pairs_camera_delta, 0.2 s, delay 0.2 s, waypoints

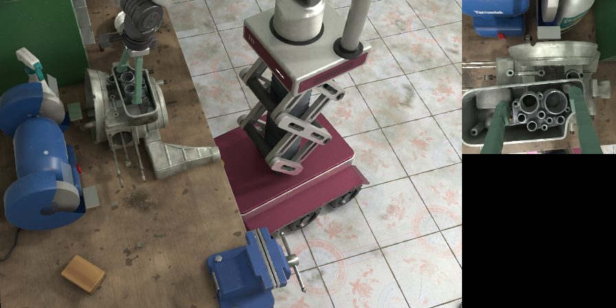R -264 -181 1364, -26 53 81, -44 -81 39, 93. Camera 1244, 3 -56 -83

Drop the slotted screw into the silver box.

position x=+2 y=-14 z=-36 rotation rx=-0.1 ry=-0.2 rz=+0.0
